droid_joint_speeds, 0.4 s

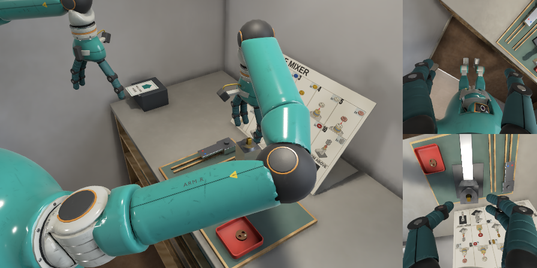R joints 121 90 -68 94 106 -107 -14, 501 -362 230, 2 0 -100, 66 75 1, 60, tips 0 -39 145, 12 38 146, -12 38 147. L joints 150 55 -84 96 -55 96 -15, 436 49 282, 0 0 -100, 0 -100 0, 126, tips 0 75 145, 12 -74 147, -12 -74 147. Torso joints 370. Base. Camera -107 -548 714, 69 37 -62, 45 -89 -3

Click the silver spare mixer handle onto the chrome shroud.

[0.01, -0.42, -0.02, -0.33, -0.14, 0.01, -0.02, 0.52, 0.000, 0.000, 0.000, 0.000, 0.000, 0.000, 0.000, 0.000, 0.000, 0.00, 0.00, 0.00, 0.00, 0.00, 0.00, 0.00, 0.00, 0.000, 0.000, 0.000, 0.000, 0.000, 0.000, 0.000, 0.000, 0.000, 0.000, 0.000, 0.000, 0.000]
